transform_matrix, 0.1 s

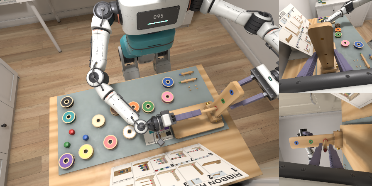R 577 61 112, 1 100 2, -23 2 -97, 24. L 579 176 196, 0 -82 -58, -100 0 0, 60. Base. Camera 779 -252 799, -47 12 -88, 25 97 -1
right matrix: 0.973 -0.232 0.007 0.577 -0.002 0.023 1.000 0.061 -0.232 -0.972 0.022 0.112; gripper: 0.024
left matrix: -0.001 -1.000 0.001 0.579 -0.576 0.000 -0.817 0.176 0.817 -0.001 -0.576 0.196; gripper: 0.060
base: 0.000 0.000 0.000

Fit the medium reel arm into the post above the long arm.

right matrix: 0.981 -0.196 0.003 0.573 -0.002 0.005 1.000 0.037 -0.196 -0.980 0.005 0.113
left matrix: 0.001 -1.000 0.001 0.579 -0.577 -0.001 -0.817 0.176 0.817 0.000 -0.577 0.196; gripper: 0.050
